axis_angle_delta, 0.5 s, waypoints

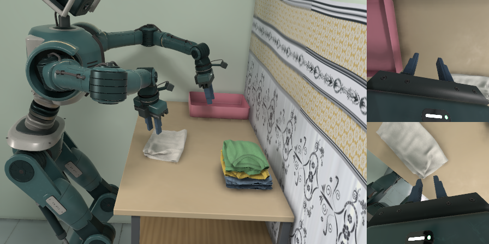R 347 -133 125, 16 28 -95, 76 -65 -6, 29. L 583 190 135, 29 -1 -96, -29 -95 -7, 46. Base. Camera 341 -1385 646, 8 93 -37, 100 -6 6

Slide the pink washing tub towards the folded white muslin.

right position: 0.3 1.0 0.3; rotation: -0.14 0.10 -0.99 16.1
left position: 4.6 7.5 -0.3; rotation: -0.29 0.08 0.95 10.0; gripper: 4.7
base: 0.0 0.0 0.0
